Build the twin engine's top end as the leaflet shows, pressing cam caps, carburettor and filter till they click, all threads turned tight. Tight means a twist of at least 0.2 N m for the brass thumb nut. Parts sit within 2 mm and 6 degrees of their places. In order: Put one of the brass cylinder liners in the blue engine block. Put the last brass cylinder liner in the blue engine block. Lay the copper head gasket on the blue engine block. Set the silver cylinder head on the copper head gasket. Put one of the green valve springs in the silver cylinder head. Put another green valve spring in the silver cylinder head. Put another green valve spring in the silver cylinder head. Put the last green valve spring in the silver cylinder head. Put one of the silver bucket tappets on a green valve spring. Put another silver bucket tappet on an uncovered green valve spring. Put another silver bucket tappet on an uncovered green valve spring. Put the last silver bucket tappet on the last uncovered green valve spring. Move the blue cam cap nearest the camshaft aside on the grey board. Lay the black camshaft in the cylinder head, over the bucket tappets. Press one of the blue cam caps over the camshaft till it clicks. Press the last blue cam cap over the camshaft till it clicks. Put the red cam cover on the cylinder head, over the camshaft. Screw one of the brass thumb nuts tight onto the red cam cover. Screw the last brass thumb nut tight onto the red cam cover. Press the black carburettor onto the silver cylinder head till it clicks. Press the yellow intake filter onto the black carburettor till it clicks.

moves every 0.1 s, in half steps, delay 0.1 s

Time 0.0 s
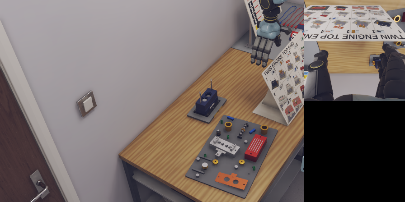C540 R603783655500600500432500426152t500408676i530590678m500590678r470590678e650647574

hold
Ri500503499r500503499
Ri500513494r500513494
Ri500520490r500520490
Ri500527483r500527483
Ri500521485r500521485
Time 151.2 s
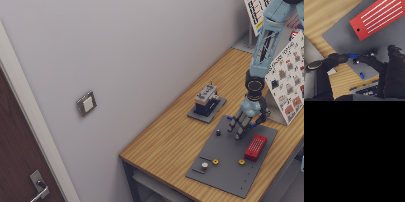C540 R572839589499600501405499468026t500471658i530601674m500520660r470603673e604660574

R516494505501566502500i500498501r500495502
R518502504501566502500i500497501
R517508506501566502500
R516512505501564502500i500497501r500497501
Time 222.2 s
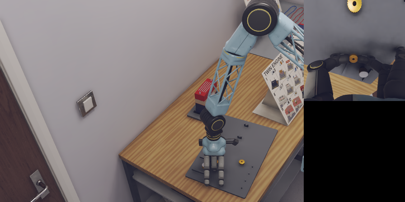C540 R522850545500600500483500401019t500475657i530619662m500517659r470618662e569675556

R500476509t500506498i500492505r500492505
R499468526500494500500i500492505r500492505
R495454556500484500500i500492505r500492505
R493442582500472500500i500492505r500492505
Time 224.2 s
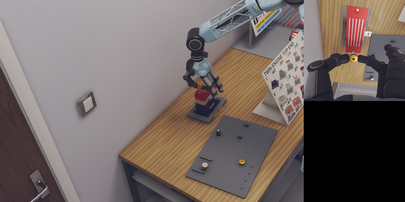C540 R516806629500600499585499447018t500476657i530595676m500517660r470594676e615683604

R500502500
hold
hold
hold
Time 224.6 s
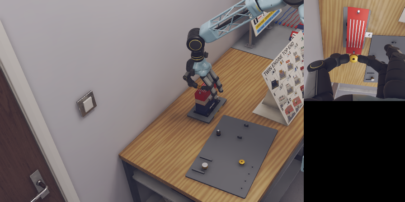C540 R516807629500600500585500447018t500476657i530595676m500517660r470594676e615684604

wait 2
R500504500
R502508499
R502512499
R502512499
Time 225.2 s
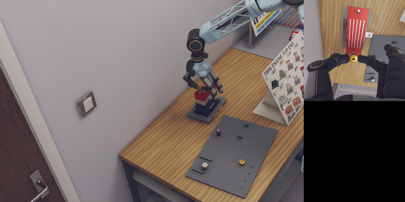C540 R516808629500600500585500447018t500476657i530595676m500517660r470594676e615684605

R500512500
R500512500
R500512500
R500510500
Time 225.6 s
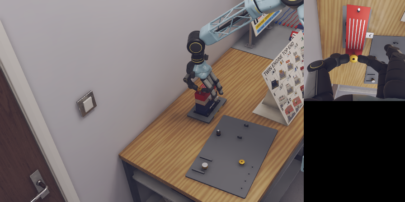C540 R516810629500600500585500447018t500476657i530595676m500517660r470594676e614685605

R500510500
R500510500
R500510500
R500508500
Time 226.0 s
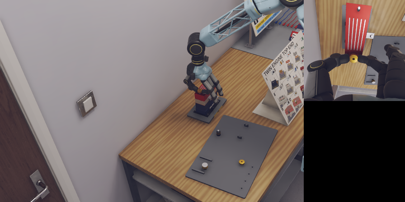C540 R516813629500600500585500447018t500476657i530595676m500517660r470594676e613686606

hold
hold
hold
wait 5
R500500500500538500500
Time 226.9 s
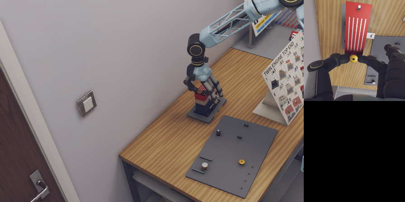C540 R516814629500600500585500447018t500476658i530595676m500517660r470594676e613687606

R500500500500574500500
R499498498500596500500
R500500500500596500500
R500500500500596500500
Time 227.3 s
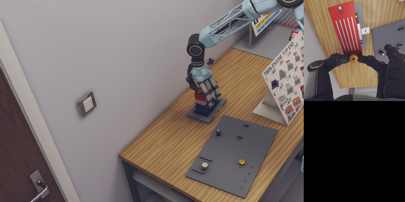C540 R516814629500600500557500418018t500476658i530595676m500517660r470594676e610683602

R499500498500596500500
R500498500500596500500
R500500500500596500500
R500500500502594499500
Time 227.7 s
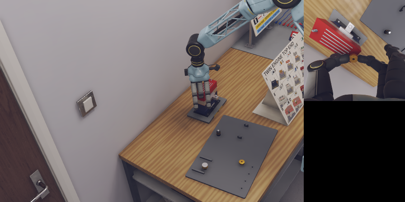C540 R515814629500600500493500400018t500476658i530595676m500517660r470594676e604678595

R500500500502594499500
R500500500500596500500
R500500500500596500500
R498500501500596500500
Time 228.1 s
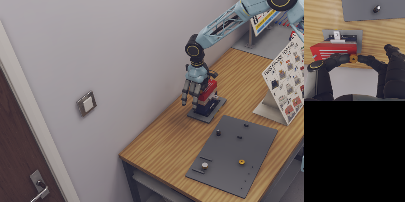C540 R515814629500600500433500426018t500476658i530595676m500517660r470594676e598675588

R498500501500594500500
R500500500500594500500e475494472
R500500500500594500500
R498500501500594500500
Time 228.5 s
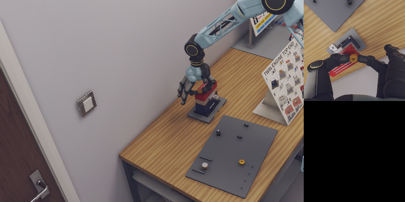C540 R515814629500600500401500484018t500476658i530595676m500517660r470594676e592673582

R499500503500594500500
R501500502500596500500
R501500502502596499500
R501500502501596497500
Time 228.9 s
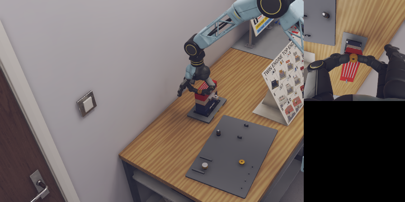C540 R515814629499600500413500548018t500476658i530595676m500517660r470594676e587672576

R501500502500594500500
R501500502500594500500
R501500502500588500500
R499500503500558500500
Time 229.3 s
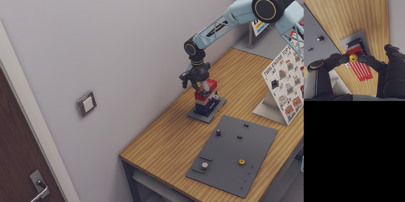C540 R515814630500600500461500592018t500476658i530595676m500517660r470594676e581672569

R501500502500524500500
hold
hold
hold
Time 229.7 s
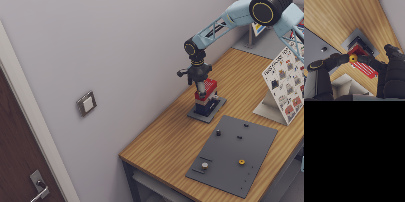C540 R515814630500600499487500599018t500475658i530595676m500517660r470594676e579672566

R500498500t500503499m500495498
R502494499t500499500m500499500
R503492498m500501500
R503492498500494500500
R503494498500464500500t500499499m500500499
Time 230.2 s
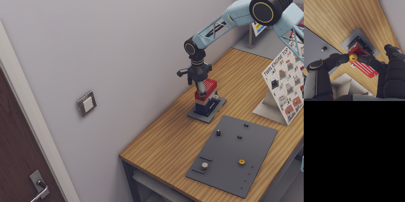C540 R515813630500600500486500599021t500474658i530595676m500518661r470594676e580672566

R502498499500428500500i500502499m500501499r500502499
R500500500500408500500t500495500i500505497m500505499r500506498
R499500498500404500500i500516491m500508499r500517491
R499498498500404500500t500498500i500517490r500520489
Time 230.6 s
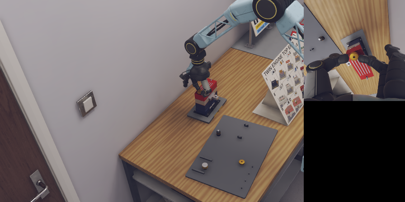C540 R516813630500600500448500586025t500473658i530597675m500521660r470597675e583671570

R500498500500404500500i500516490m500503500r500519488
R501500502500406500500t500501500i500512491r500513490
R500500500500406500500i500510493r500508493
R500500500499406498500i500507494r500505496
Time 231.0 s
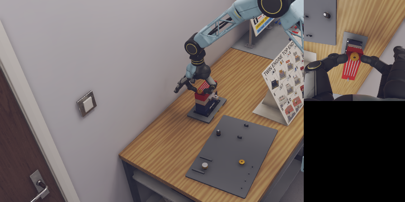C540 R516812629500600500406500535033t500471657i530616663m500527660r470620661e589671576

R500500500499404498500i500504496
R500502500498404501500i500501499
R500500500498406501500i500503497
R501498502500406500500i500503497
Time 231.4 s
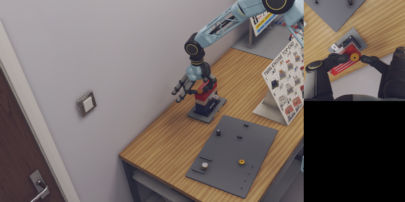C540 R515813629500600500405500469032t500471658i530620661m500527660r470624658e594673583

R500500500500406500500i500505496
R501502497500406500500i500503497
R502500499500406500500
R500498500500404500500i500505496e531520540
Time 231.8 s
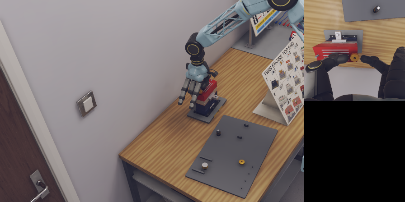C540 R516813629500600500445500417032t500471658i530621660m500527660r470625657e600675589

R498500501500406500500i500505496
R501502502498406501500
R500500500498406501500
R500498500500404500500
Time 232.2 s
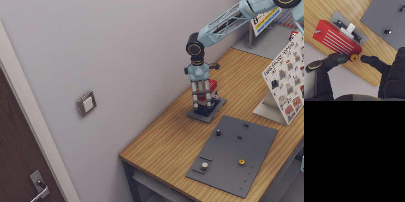C540 R516813629500600500508500400032t500471658i530623658m500527660r470625657e606679597

R500500500500406500500
R500500500500406500500
R499500498500412500500
R498500501500442500500
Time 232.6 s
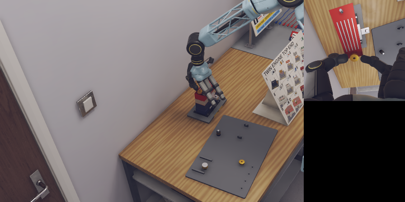C540 R516812629500600500568500427032t500471658i530624657m500527660r470625657e611684603

R500500500500476500500
hold
hold
hold
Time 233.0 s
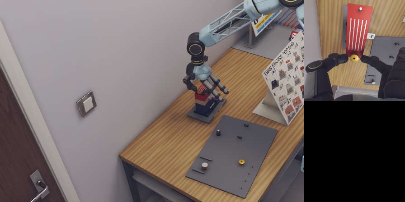C540 R516812630500600500585500447032t500471658i530624657m500527660r470625657e613686605

R499502498t500503500m500497500
R499504498t500505500m500493500
Rm500495500
R500502500t500503500m500495500
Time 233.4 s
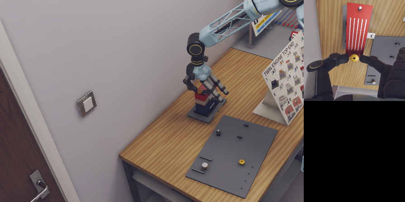C540 R516813629500600500585500447025t500474658i530624657m500523660r470625657e613686605

Rt500503500m500495500
R500502500500506500500m500501500
R500502500500538500500t500499500m500499500
R500500500500572500500t500501499i500499501m500495498r500498502
R500500500500592500500t500503498i500495504m500490496r500494505
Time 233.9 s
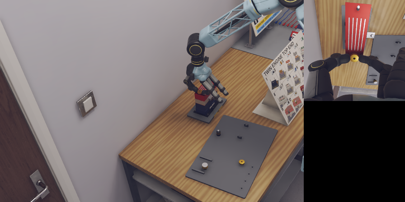C540 R516813629500600500579500439021t500476658i530624657m500521660r470625657e612685604

R500500500500596500500t500506497i500492507m500488494r500493506
R499498503500596500500i500493506r500492506
R499498503500594500500t500506498i500492506m500488495r500492506
R499498503500594500500i500491506r500492506e477482472
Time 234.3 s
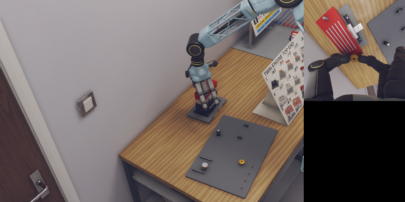C540 R516813629500600500526500403019t500477657i530618663m500519659r470618663e607680598

R499498503500596500500i500493505r500492505
R501498502500596500500i500492505r500492505
R501498502500594500500i500492505r500492505
R501500502500594500500i500495503m500488494r500492505
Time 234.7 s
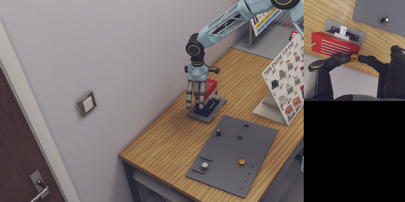C540 R515813629500600500460500408018t500478657i530608670m500519660r470608670e602676592

R501500502500596500500i500496502r500493504
R501498502499596498500
R502498503499596498500i500497501
R502500503500594500500i500497501r500498501
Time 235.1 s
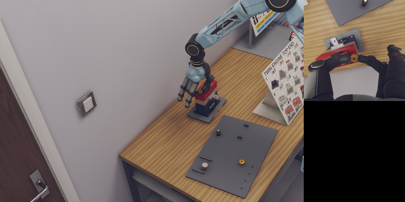C540 R515813629500600500412500453018t500478657i530602674m500519660r470599675e596674585

R502500503500594500500i500496502
R504498503500596500500i500495502
R504500503500596500500
R504498503502596499500
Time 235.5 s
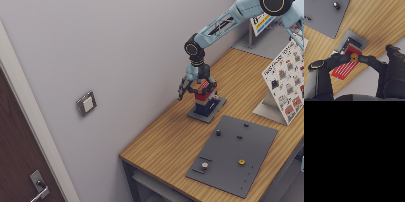C540 R515813629500600500401500517018t500478657i530597675m500519660r470598675e590672578

R504500503500594500500
R503500501500594500500
R503500501500594500500
R503500501500596500500
